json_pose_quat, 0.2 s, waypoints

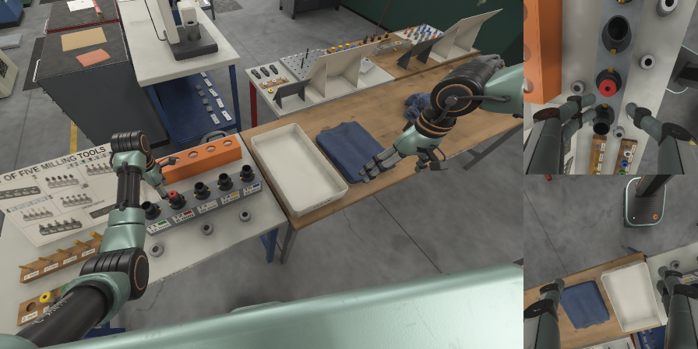R 394 -396 420, 0 0 -100, 0 100 0, 126, tips 0 -75 146, 12 74 147, -12 74 147. L 567 264 215, 1 0 -100, -92 -38 -1, 41, tips 0 30 145, 12 -28 146, -12 -28 146. Base. Camera 126 -13 875, 56 -9 -82, -16 -99 0
{"right": {"position": [0.394, -0.396, 0.420], "rotation": [0.001, 0.000, -1.000, -0.001], "gripper": 0.126, "thumb": [0.000, -0.075, 0.146], "index": [0.012, 0.074, 0.147], "middle": [-0.012, 0.074, 0.147]}, "left": {"position": [0.567, 0.264, 0.215], "rotation": [0.003, -0.832, 0.555, -0.004], "gripper": 0.041, "thumb": [0.000, 0.030, 0.145], "index": [0.012, -0.028, 0.146], "middle": [-0.012, -0.028, 0.146]}, "base": [0.000, 0.000, 0.000]}

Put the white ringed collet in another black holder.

{"right": {"position": [0.394, -0.396, 0.421]}, "left": {"position": [0.540, 0.297, 0.213], "rotation": [0.002, -0.834, 0.552, 0.001], "thumb": [0.000, 0.029, 0.145], "middle": [-0.012, -0.029, 0.146]}}
